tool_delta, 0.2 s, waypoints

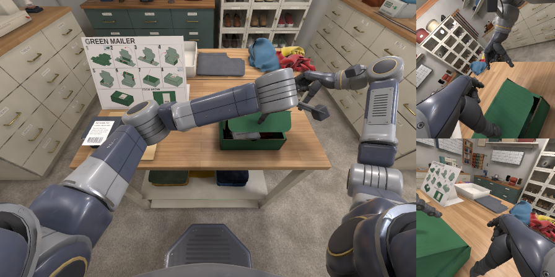R 325 393 487, -50 87 -1, -37 -20 91, 71, tips 15 -12 123, 15 103 124, 6 44 74, -10 40 66, -21 39 59. L 192 357 384, 1 96 27, -47 24 -85, 67, tips 16 9 123, 15 -104 124, 6 -43 74, -10 -40 66, -21 -39 60. Base. Head 0 54. Camera 542, 0 81 58, 100 0 0

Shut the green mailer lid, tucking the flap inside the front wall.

R501517504506496484500t500500501i500502500m500500499r500500500l500500500 L500500500500500500499t501499501i500498499m500500499r500500500l500500500 B500500500 E499500
